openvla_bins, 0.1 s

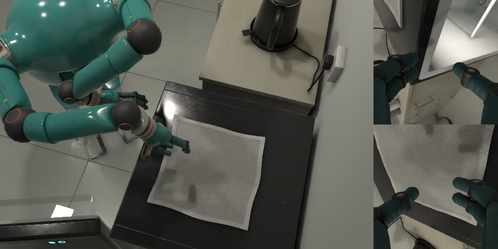R -28 72 1109, 50 40 77, -84 -1 55, 44, tips 0 -31 145, 12 30 146, -12 30 146. L -159 -54 1288, 82 18 55, -57 42 71, 45, tips 0 32 145, 12 -30 147, -12 -30 147. Camera 1984, 0 -44 -90

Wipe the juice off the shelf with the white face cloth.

137 130 132 122 128 114 90 128 128 128 128 128 128 128 128 128 127 128 130 129 132 127 92 128 128 128 128 128 128 128 128 128
